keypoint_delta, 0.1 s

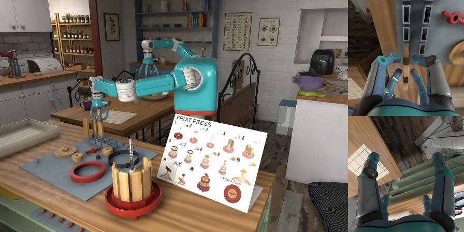R -190 314 1955, 0 100 0, -17 0 -99, 126, tips 0 -73 123, 72 0 123, 0 72 123, -72 0 123. L -433 493 1443, 0 100 1, 21 1 -98, 32, tips 0 23 123, 23 0 123, 0 -22 123, -23 0 123. Base. Camera 632, 0 31 95, 100 0 0

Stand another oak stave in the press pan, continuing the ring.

R500500500500500500500500500 L500500500500500504501500495t500497500i497500500m500502500r502500500 B500500500
